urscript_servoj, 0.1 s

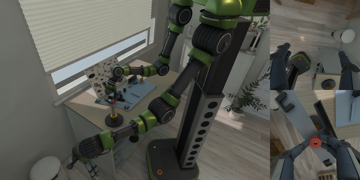R joints -16 8 95 18 -68 152, 547 -54 1014, -2 -1 -100, -73 -68 2, 25, tips 0 -21 145, 12 20 146, -12 21 146. L joints 26 31 61 38 -71 109, 671 437 1020, 9 3 -100, 79 -61 6, 126, tips 0 75 145, 12 -74 147, -12 -74 147. Torso joints 823. Base. Camera 465 862 1803, -7 -79 -60, -100 9 1
servoj([-0.2801, 0.1443, 1.6530, 0.3156, -1.1916, 2.6458]) # right
rq_move(205) # right
set_thumb([0.000, -0.021, 0.145]) # right
set_index([0.012, 0.020, 0.146]) # right
set_middle([-0.012, 0.021, 0.146]) # right
servoj([0.4576, 0.5409, 1.0719, 0.6699, -1.2328, 1.8975]) # left
rq_move(0) # left
set_thumb([0.000, 0.075, 0.145]) # left
set_index([0.012, -0.074, 0.147]) # left
set_middle([-0.012, -0.074, 0.147]) # left
set_torso([0.823])
set_base([0.000, 0.000, 0.0000])

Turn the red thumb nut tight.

servoj([-0.3037, 0.1300, 1.6699, 0.2068, -1.1408, 2.8120]) # right
rq_move(192) # right
set_thumb([0.000, -0.025, 0.145]) # right
set_index([0.012, 0.023, 0.146]) # right
set_middle([-0.012, 0.026, 0.146]) # right
servoj([0.4573, 0.5418, 1.0701, 0.6698, -1.2318, 1.8971]) # left
set_base([0.000, 0.000, -0.0003])
